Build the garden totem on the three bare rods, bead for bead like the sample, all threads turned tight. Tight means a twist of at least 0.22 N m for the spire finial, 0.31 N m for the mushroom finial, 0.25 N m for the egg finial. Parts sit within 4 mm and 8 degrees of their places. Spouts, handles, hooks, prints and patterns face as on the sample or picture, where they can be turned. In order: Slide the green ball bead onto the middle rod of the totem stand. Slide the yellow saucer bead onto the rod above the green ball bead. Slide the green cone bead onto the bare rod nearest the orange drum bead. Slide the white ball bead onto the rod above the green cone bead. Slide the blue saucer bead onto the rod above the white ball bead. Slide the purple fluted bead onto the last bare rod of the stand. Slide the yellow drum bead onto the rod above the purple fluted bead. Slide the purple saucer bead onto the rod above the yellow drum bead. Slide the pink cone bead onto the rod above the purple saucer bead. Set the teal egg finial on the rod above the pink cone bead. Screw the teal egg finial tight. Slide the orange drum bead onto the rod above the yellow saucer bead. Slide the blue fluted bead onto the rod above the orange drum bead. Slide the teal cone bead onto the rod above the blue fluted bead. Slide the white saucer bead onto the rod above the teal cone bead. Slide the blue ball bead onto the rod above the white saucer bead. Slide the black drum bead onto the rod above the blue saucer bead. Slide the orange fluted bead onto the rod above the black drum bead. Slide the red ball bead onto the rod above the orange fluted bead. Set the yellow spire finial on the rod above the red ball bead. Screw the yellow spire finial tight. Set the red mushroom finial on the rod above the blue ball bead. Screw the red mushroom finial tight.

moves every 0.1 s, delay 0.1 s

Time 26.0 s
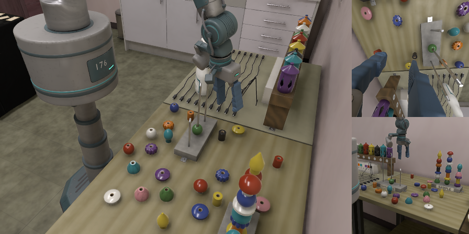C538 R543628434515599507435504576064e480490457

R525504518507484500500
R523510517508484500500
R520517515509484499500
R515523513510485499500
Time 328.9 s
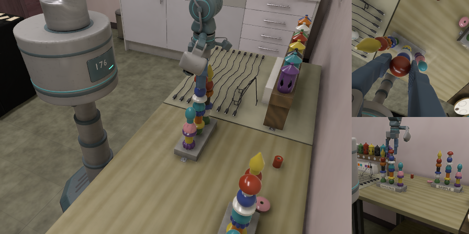C538 R523618441500600500479500402044e472476465

R499499499
R499499499500499500510
R499499499500499500509
hold
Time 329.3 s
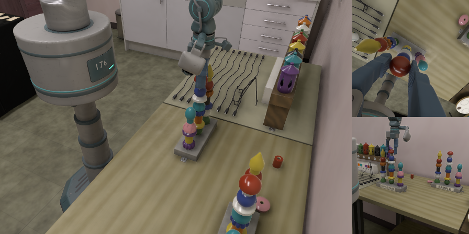C538 R523618441500600500478500402045e472476465

hold
hold
hold
hold
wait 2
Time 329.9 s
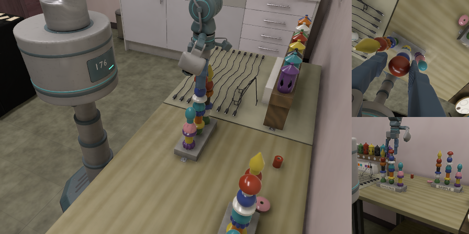C538 R523618440500600500479500402054e472476464

hold
R499499501
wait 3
R502499499500488500500
R505499498499473500500
R508499499499460500500
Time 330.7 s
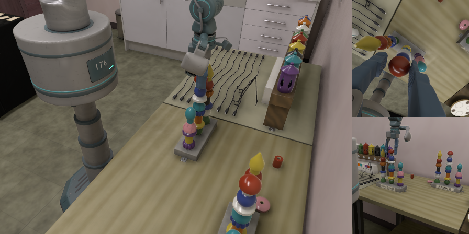C538 R524618440500600500491500400054e472476464

R510499503500451500500
R510499505500446500500
R509499507500445500500
R507499509500446500500
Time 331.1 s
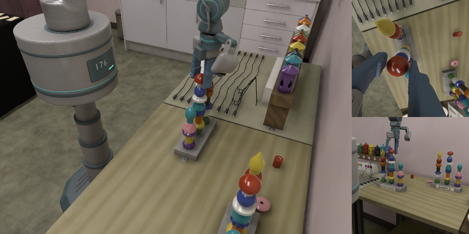C538 R528618441500600500561500420054e474478465

R506499511500446500500
R503498512500446499500
R501498513500446499500
R498498513500445500500
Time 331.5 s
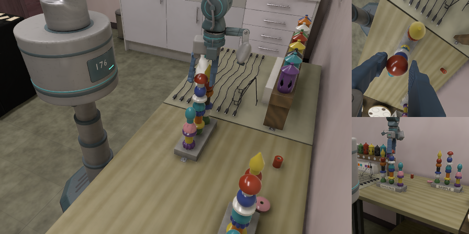C538 R531618446500600500599500489054e476479468

R496499512500445500500
R493499511501446500500
R491499510501446500500
R490499508500446500500
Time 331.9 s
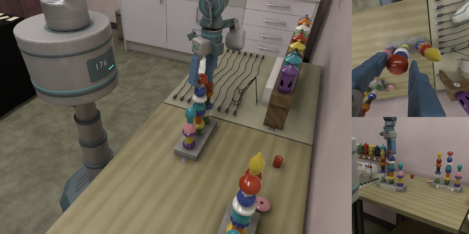C538 R529618451500600500576500565054e476477471

R488499506500446500500
R487498504500445500500
R486499501500445500500
R486499498500446500500
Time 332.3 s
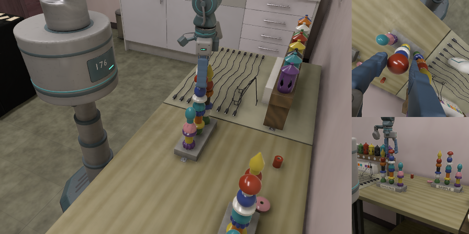C538 R525618453501600500503500600054e474475472

R487499496500446501500
R488498494500446501500
R490498492500445500500
R492499490500445500500
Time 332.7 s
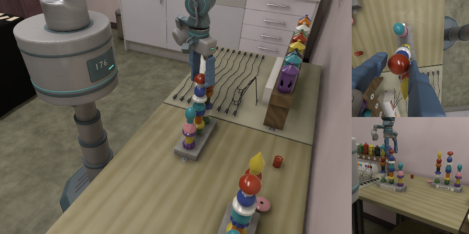C538 R520618451500600500430500571054e472473471

R493499489500446500500
R496499488500446500500
R499499488499445500500
R501499488499445500500
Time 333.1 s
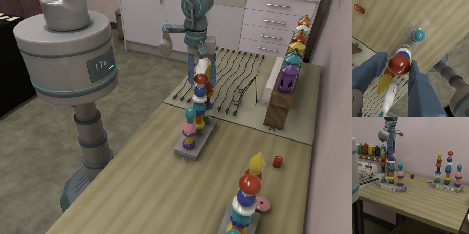C538 R518618446500600501400500497054e470473468

R503499489500447500500
R504499491500455500500
R504499495499465500460
R503498499499480500460
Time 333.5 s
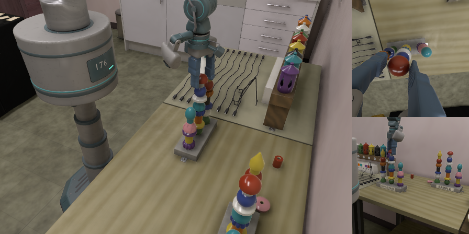C538 R520618442500600500427500431054e471475465

R501499502500494500460
hold
R499499500500500500460
R499499500500500499490
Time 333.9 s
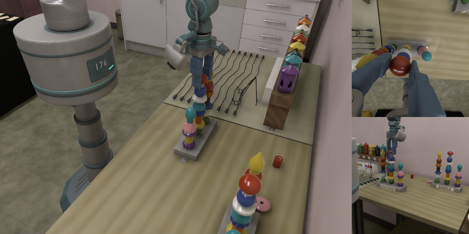C538 R520618442500600500435500424044e471475465

R499499500500500499490
R499499500500500500490
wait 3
R497499502500512500500
R495499504500526500500
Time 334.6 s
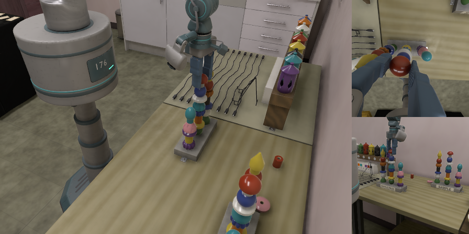C538 R520618442500600500434500425044e471475465

R494500507500538500500
R494500509500546500500
R496500511500551500500
R498500512500552500500
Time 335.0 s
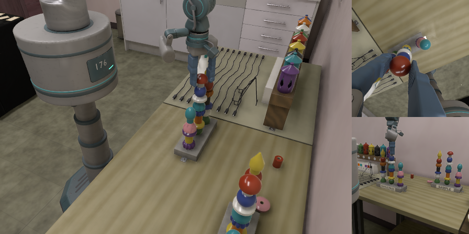C538 R519618445500600500403500476044e471474466

R500500513500551500500
R502500513500551500500
R504500512500551499500
R506500511501551499500
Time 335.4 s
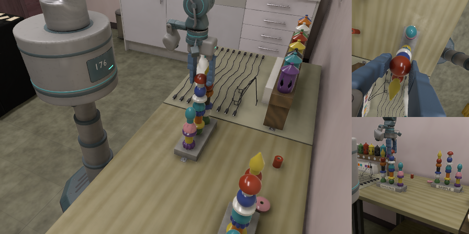C538 R519618449499600499414500552044e471473469

R508500510500551499500
R510500508500551499500
R511500507500550499500
R512500505500550499500
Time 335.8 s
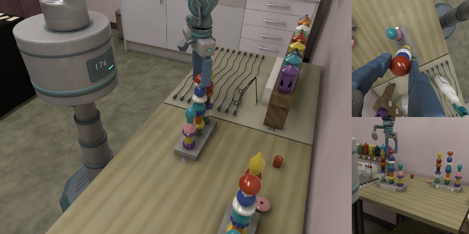C538 R522618452499600500475500597044e473474471

R512500502500551499500
R513500500500551499500
R512500498499551499500
R511500496499551499500
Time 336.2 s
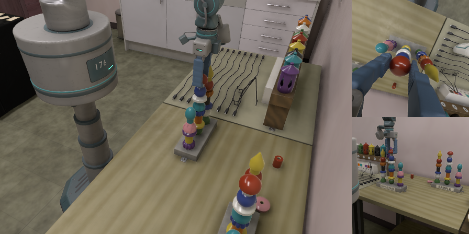C538 R526618451499600501550500587044e475476471

R510500494499551499500
R509500492499551500500
R507500491499552500500
R505500490499551500500
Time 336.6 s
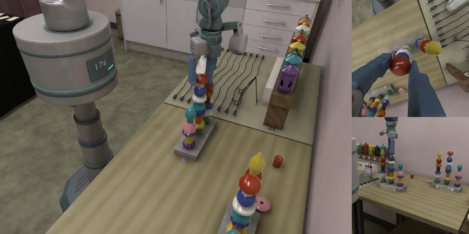C538 R529618448500600501596500528044e476478469

R503500491499543500500
R502500493499535500500
R501500494499531500500
R501500494500530500500
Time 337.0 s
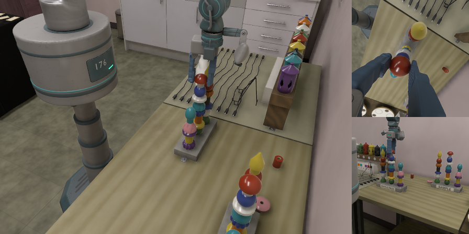C538 R529618445500600500596500470044e476478467

R500500494500531499500
R499500495499531499500
R499499496499531499500
R498499497500531500500
